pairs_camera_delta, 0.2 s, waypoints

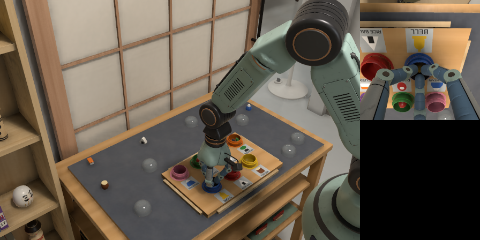R 97 182 1131, -1 81 58, -98 10 -15, 7, tips 0 -13 146, 10 5 145, -10 6 145. Base. Camera 861, 0 -81 -58

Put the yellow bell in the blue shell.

grip=+7 thumb thumb_x=+0 thumb_y=-2 thumb_z=+0 index index_x=+4 index_y=+2 index_z=+1 middle middle_x=-4 middle_y=+2 middle_z=+1
